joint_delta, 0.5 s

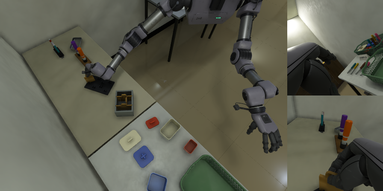R joints 17 51 46 1 -88 142, 275 -851 107, 8 -47 -88, -94 -32 8, 3, tips 15 36 125, 21 54 126, 5 54 125, -11 40 66, -27 37 59. L joints 50 -7 62 156 43 -163, 816 116 269, 55 11 -83, -82 -12 -56, 96, tips 15 12 123, 26 -105 124, 5 -106 125, -16 -106 122, -40 -102 103. Torso joints 439. Base. Camera 952 -423 996, -48 0 -88, 2 100 -1

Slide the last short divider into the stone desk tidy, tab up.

R344602778637388527497t502517495i499491497m500494497r500500495l500500496 L500501501501500499500 B500500500
